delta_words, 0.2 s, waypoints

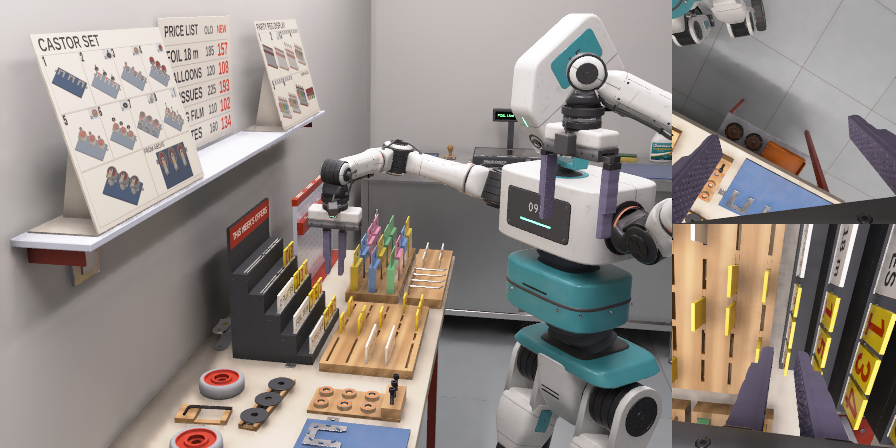R -9 641 1829, -2 100 9, -98 -4 21, 22. L 415 364 1281, 0 100 0, 45 0 -89, 128. Base. Camera 807, 0 27 96, 100 1 0

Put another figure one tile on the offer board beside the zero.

R right 36 down 32 near 8 tipnear 3 tipright 1 L right 0 tipaway 0 B500500500
